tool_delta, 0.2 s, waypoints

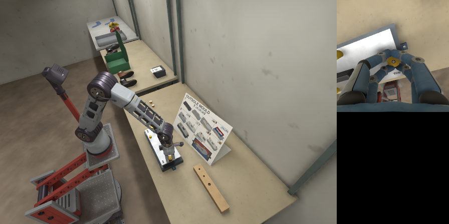R -94 958 577, -1 100 -1, 13 -1 -99, 0, tips 19 -10 146, 18 3 144, -18 12 147, -18 -2 145. Base. Camera 1035, -8 69 72, 99 11 0

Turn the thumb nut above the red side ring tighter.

R500500500500500502517t500492500i500515502m500505500r500485502 B500500500
